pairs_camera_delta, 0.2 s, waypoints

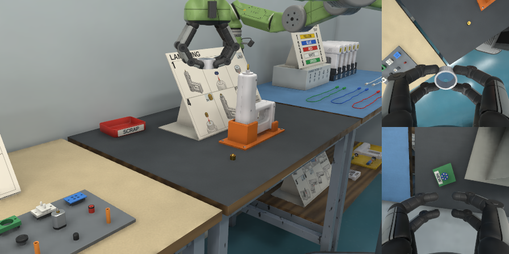R 189 -251 1589, 0 95 30, -51 26 -82, 22, tips 18 -19 130, 18 19 131, -18 19 131, -18 -19 130. L 32 -126 760, -1 95 31, 98 -5 19, 23, tips 19 20 131, 18 -19 131, -18 -16 131, -18 18 131. Base. Camera 399, 1 -95 -31

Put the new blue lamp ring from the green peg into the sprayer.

R: position x=+5 y=+49 z=+13 rotation rx=+0.5 ry=-2.0 rz=-0.2 grip=+1 thumb thumb_x=+0 thumb_y=+0 thumb_z=+0 index index_x=+0 index_y=-1 index_z=+0 middle middle_x=+0 middle_y=+0 middle_z=+0 ring ring_x=+0 ring_y=+0 ring_z=+0 | L: position x=+0 y=+0 z=+0 grip=-16 thumb thumb_x=+0 thumb_y=-14 thumb_z=-9 index index_x=+5 index_y=+22 index_z=-14 middle middle_x=+6 middle_y=+17 middle_z=-9 ring ring_x=+5 ring_y=-21 ring_z=-13 | base forward=+0 left=+0 turn_left=+0.0
